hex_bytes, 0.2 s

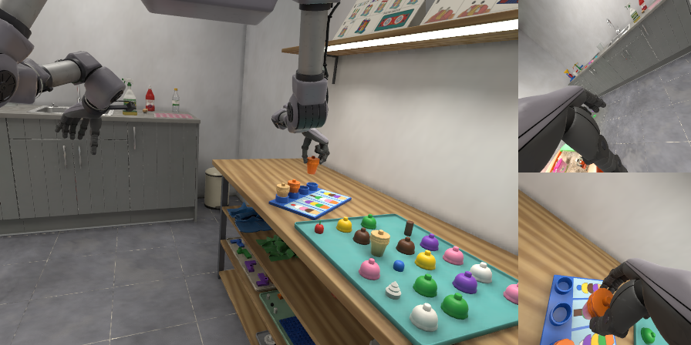R 236 268 1209, 0 100 0, 95 0 31, 45, tips 15 15 125, 23 74 125, 5 74 126, -12 41 60, -27 38 54. L -499 203 913, -23 97 5, 75 21 -63, 96, tips 15 12 123, 26 -105 124, 5 -106 125, -16 -106 122, -40 -102 103. Base. Camera 1211, 2 27 96, 100 -8 0

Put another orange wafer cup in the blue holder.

9737BE8CE7FA803787B0F800800800800800800800800800800800800800800800800800800800800800000800800800800800800800800800800800800800800800800800800
